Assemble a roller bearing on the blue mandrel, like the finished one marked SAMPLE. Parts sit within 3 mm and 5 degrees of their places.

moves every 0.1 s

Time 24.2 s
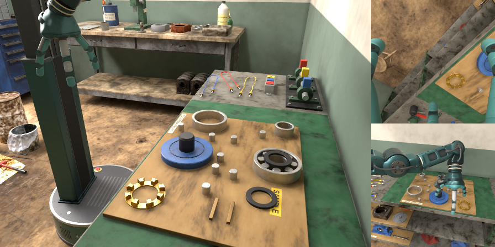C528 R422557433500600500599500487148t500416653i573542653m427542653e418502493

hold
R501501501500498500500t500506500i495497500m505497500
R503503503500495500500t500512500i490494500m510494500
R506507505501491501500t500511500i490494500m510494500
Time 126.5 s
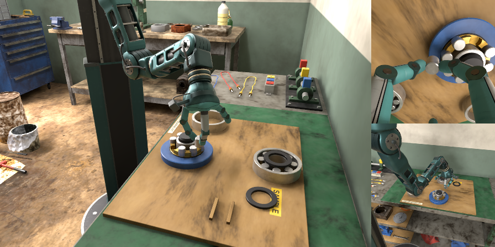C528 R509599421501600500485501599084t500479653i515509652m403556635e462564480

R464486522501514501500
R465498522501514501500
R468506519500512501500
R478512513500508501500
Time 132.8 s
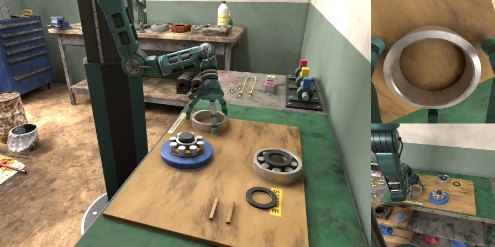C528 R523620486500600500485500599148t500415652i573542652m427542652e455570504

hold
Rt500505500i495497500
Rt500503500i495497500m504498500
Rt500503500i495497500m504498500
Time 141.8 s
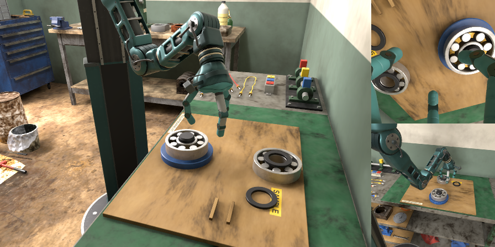C528 R519585415500600501467499594089t500442653i542524653m456525653e470559473

R532478466500492500500t500508500i491495500m510494500
R532479465499492499500t500509500i496497500m504497500
R533480465499492499500t500509500i496498500m505497500
R533480464500491499500t500511500
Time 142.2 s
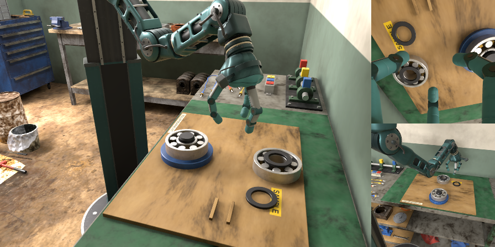C528 R534576400499600501456499590071t500453653i536521653m463521653e481545460

R532482465500492499500t500503499i494496499m506496499
R529485468499493499500t500510498i485491496m516491496
R526487472499493499500t500502500i499500500m501499500
R519490480500495499500t500503500i505503501m496502501
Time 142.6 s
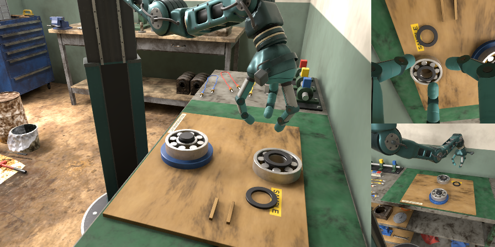C528 R545570386499600501446499584053t500460652i528516651m472516652e490524449

R512494487499497500500i508505502
R506498493
hold
R500500500500500499500
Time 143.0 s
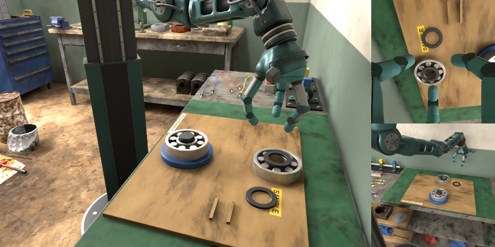C528 R548569384499600500444499583062t500460652i534520653m466520653e493515446

hold
hold
hold
R500503500e500503500
R500509500e500509500
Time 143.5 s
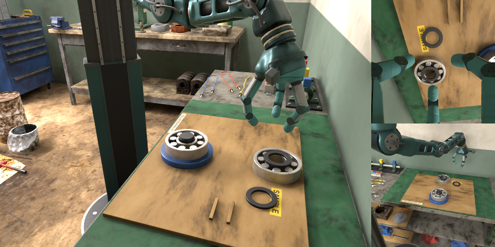C528 R548569384500600501444499583063t500460652i534520653m466520653e492516446

R500516500e500515500
R500521500e500519500
R500525500e500520500
R500523500e500519500
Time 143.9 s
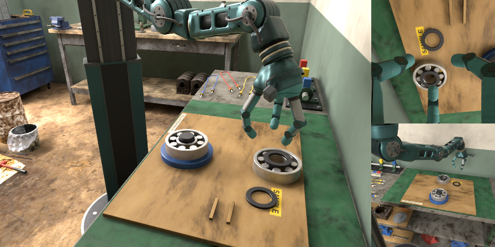C528 R548578384500600501444499583063t500460652i534520653m466520653e492524446

R500518500e500518500
R500516500e500518500
R500518500e500518500
R500519500e500519500
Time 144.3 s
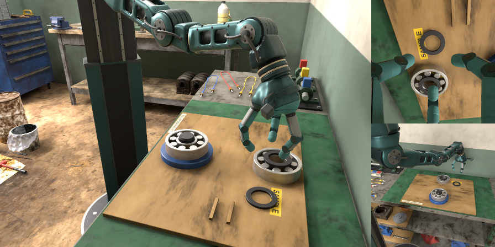C528 R548586384500600501444499583063t500460652i534520653m466520653e492532446

R500518499e500519500
R500518500e500520500
R500519500e500520500
R500520500e500520500
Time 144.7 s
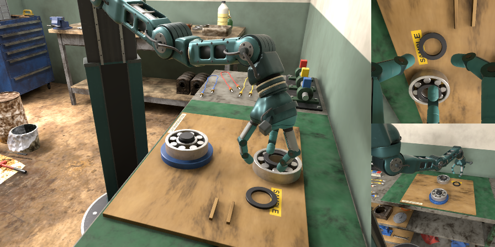C528 R548595384500600501444499583063t500460652i534520653m466520653e492540446

R500521500e500520500
R500520500e500520500
R500519500e500520500
R500519500e500520500
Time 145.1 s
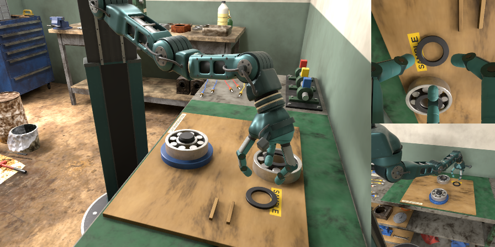C528 R548604384500600501444499583063t500460652i534520653m466520653e492549446

R500518500e500520500
R500513500e500519500
R500506500e500512500
hold
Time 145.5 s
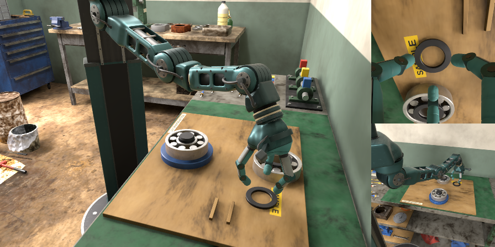C528 R548609384500600501444499583063t500460652i534520653m466520653e492557446

R500500500
hold
hold
hold
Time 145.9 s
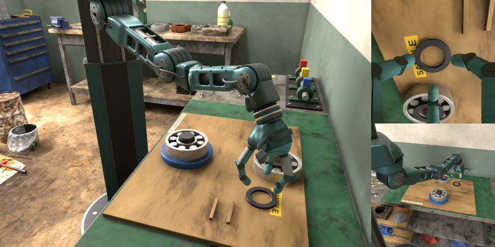C528 R548609384500600501444499583063t500460652i534520653m466520653e492556446

R500506500
R499511500
R499515500
R500516500
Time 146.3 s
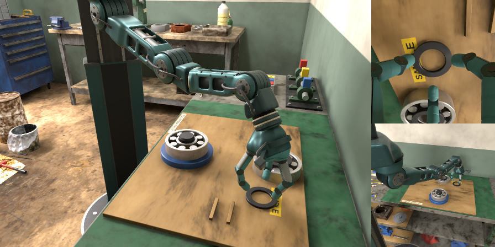C528 R547614384500600501444499583063t500460652i534520653m466520653e492557446

R500516500
R500514500
R500511500
R500507500
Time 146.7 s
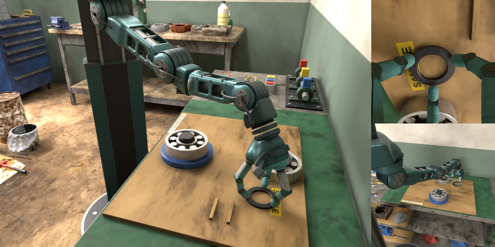C528 R547620384500600501444499583063t500460652i534520653m466520653e492556446

R500504500
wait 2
Rt500502501i497498500m503498500
Rt500505500i495497500m505497500
hold
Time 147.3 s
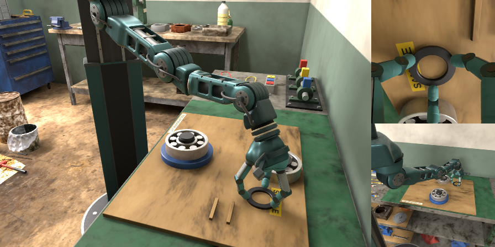C528 R548620384500600501444500583060t500461653i533519653m466519653e492556446

Rt500506500i495497500m505497500
Rt500502500i499500499m501499499
Rt500507498i490494497m510494497
Rt500514495i481489493m519489493
Rt500520493i474485489m526485489
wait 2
R500502500
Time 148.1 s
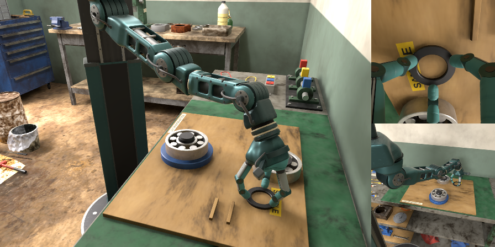C528 R548620384500600501444500583057t500464653i532518653m467519653e493556446

R500501500
hold
R500500500
hold
R500499500
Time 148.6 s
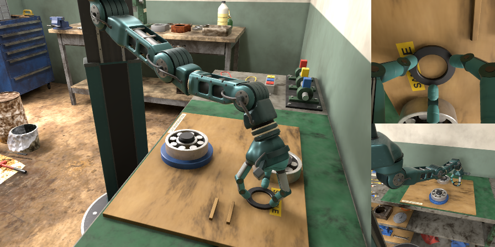C528 R548620384500600501444499583057t500464653i532518653m467519653e493556446

hold
hold
R500497500
R500490500e500492500
R500482500e500483500
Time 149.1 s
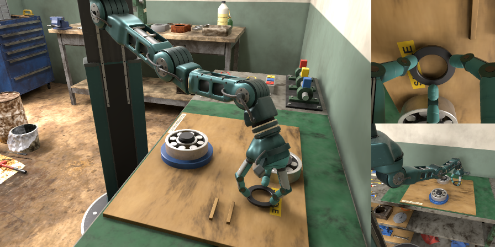C528 R548617384500600501444499583057t500464653i532518653m467519653e492555446

R500475500e500479500
R499474501e500481501
R500476500e500480500
R500480500e500481500
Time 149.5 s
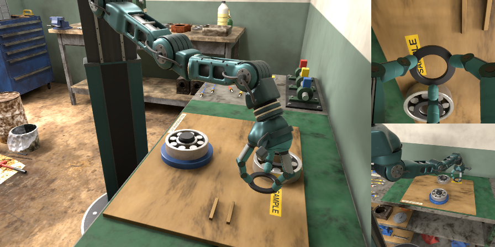C528 R548606384500600501444499583057t500464653i532518653m467519653e492547446

R500486500e500480500
R500493500e500485500
Re500494500
hold
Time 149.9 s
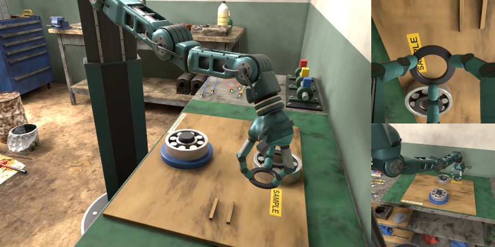C528 R548604384500600501444499583057t500464653i532518653m467519653e492541446

hold
hold
R495497505500501500500
R489496512
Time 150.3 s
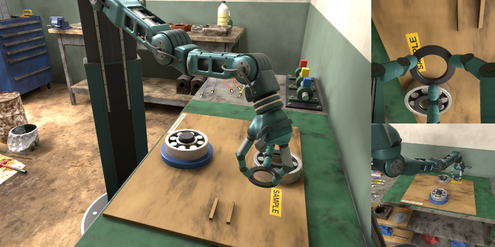C528 R546603385500600501445499584057t500464653i532518653m467519653e492544447

R481497520500502500500
R477495525500503500500
R471494531500504500500
R467494536500504500500
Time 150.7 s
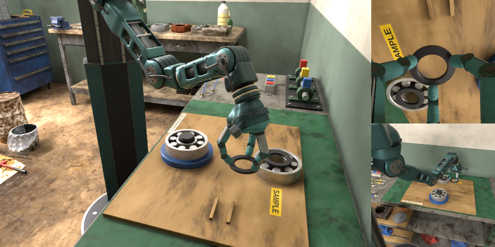C528 R535602397500600500449500586057t500464653i532518653m467519653e484564455

R465495538501504501500
R465496538501505501500
R465496538501505501500
R465497538501504501500
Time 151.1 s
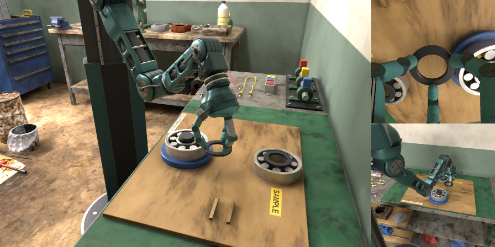C528 R520600414500600500455500589057t500464653i532518653m467519653e475578466

R466498538501504501500
R466499538500505501500
R468500535500504500500
R472501530501503500500
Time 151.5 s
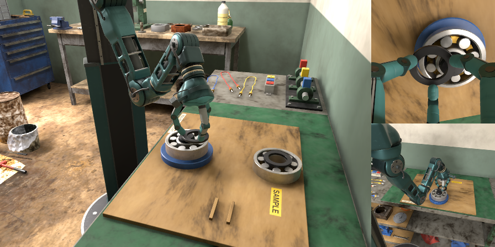C528 R506600429501600500460500592057t500464653i532518653m467519653e466587477

R480501521501502501500
R487501514501502501500
R493501507
hold
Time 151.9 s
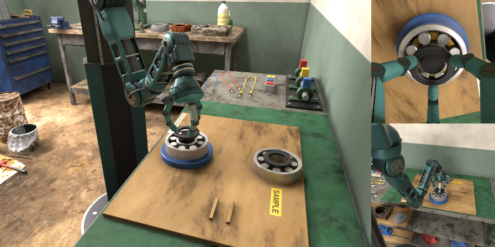C528 R501600435500600501463499593057t500464653i532518653m467519653e461590482

R500499500
hold
hold
R500502501
R500504501
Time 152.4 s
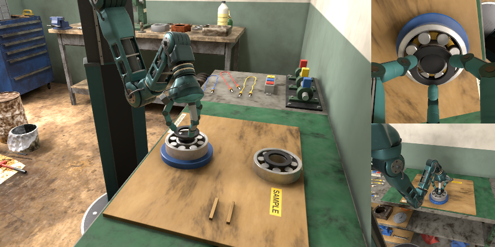C528 R501601435500600501463499593057t500464653i532518653m467519653e461590482

R500506501
R500507501
R500508500
R500507500
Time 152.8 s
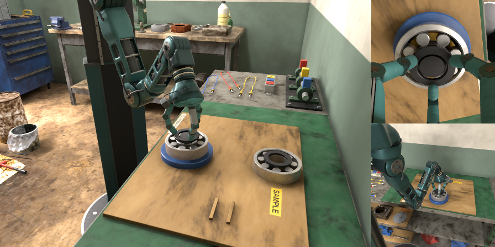C528 R501604435500600501463499593057t500464653i532518653m467519653e459591483

R500505500
R500503500
R500502500
hold
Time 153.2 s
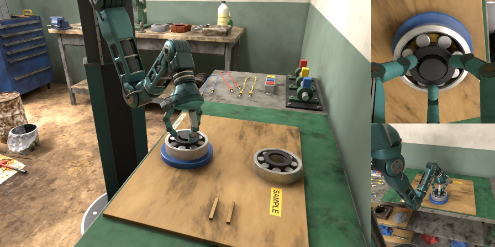C528 R501606435500600501463499593057t500464653i532518653m467519653e459592484

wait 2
Rt500515495i480488492m521488492
Rt500503498i493496497m508496497
Rt500493500i505503500m496502500
Rt500490500i508504500m493504500
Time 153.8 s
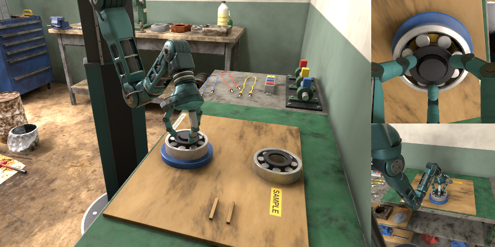C528 R501606435500600501463499593060t500461652i533519652m467519653e458592484

Rt500490501i509505500m492505500
Rt500495500i505503500m495503500
Rt500499500
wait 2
R500499500
